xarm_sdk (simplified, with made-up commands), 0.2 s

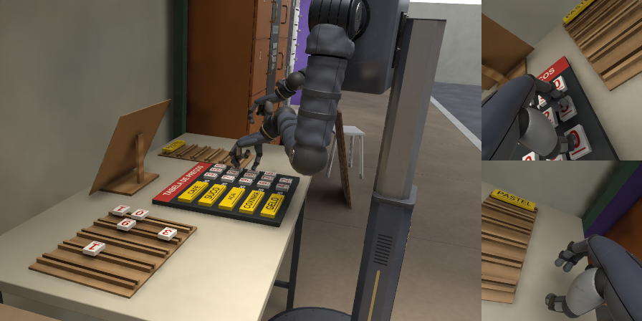R 460 -298 979, 12 21 -97, 99 -9 10, 43, tips 15 18 125, 24 75 126, 6 76 125, -10 40 66, -22 39 59. L 372 -6 897, 10 1 -99, -98 -17 -10, 43, tips 14 -18 124, 24 -75 126, 7 -76 125, -10 -41 61, -22 -39 57. Base. Camera -164 1169 1344, 40 -86 -32, -89 -44 6
right.set_servo_cartesian([459.7, -298.2, 979.1, 174.3, -12.7, 85.8])
right.set_gripper_position(376)
right.move_thumb(15.4, 18.0, 124.7)
right.move_index(24.1, 75.5, 125.8)
right.move_middle(6.0, 75.6, 125.5)
right.move_ring(-9.6, 39.8, 66.2)
right.move_little(-21.5, 39.0, 59.5)
left.set_servo_cartesian([372.3, -6.3, 896.8, -174.0, -0.2, -80.2])
left.set_gripper_position(379)
left.move_thumb(13.6, -17.6, 124.0)
left.move_index(23.7, -75.4, 125.6)
left.move_middle(6.7, -75.6, 125.0)
left.move_ring(-9.9, -41.1, 61.2)
left.move_little(-21.6, -39.5, 56.5)
base.move(0.0, 0.0, 0.0)

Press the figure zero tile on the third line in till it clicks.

right.set_servo_cartesian([459.6, -298.0, 978.7, 174.3, -12.7, 85.8])
right.set_gripper_position(378)
right.move_thumb(15.3, 18.0, 124.6)
right.move_index(24.0, 74.7, 125.8)
right.move_middle(6.0, 75.8, 125.4)
right.move_ring(-9.6, 39.9, 66.3)
right.move_little(-21.4, 39.0, 59.5)
left.set_servo_cartesian([371.0, -5.1, 880.3, -174.3, -0.1, -80.1])
left.set_gripper_position(372)
left.move_thumb(14.6, -19.2, 124.2)
left.move_index(23.6, -74.7, 125.6)
left.move_middle(6.7, -74.9, 125.1)
left.move_ring(-9.9, -39.3, 64.4)
left.move_little(-21.1, -39.1, 59.4)
base.move(-0.1, 0.0, 0.0)
